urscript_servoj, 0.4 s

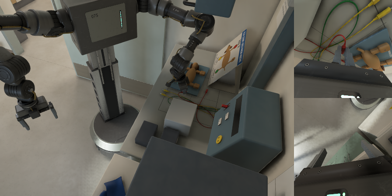R joints -37 125 18 117 -56 14 138, 419 -474 1129, 0 0 -100, 0 100 0, 110. L joints 86 31 -126 107 -71 -24 -125, 452 334 913, 9 30 -95, -92 38 3, 12. Torso joints 880. Base. Camera 1100 -346 1873, -56 35 -75, 52 86 1
servoj([-0.6418, 2.1897, 0.3131, 2.0368, -0.9817, 0.2528, 2.4093]) # right
rq_move(0) # right
servoj([1.4986, 0.5430, -2.2016, 1.8748, -1.2331, -0.4146, -2.1732]) # left
rq_move(228) # left
set_torso([0.880])
set_base([0.000, 0.000, 0.0000])

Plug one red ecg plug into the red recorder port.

servoj([-0.6378, 2.1900, 0.3128, 2.0368, -0.9838, 0.2558, 2.4090]) # right
servoj([1.4977, 0.3854, -2.1891, 2.0181, -1.2119, -0.4840, -2.2568]) # left
rq_move(255) # left
set_torso([0.878])
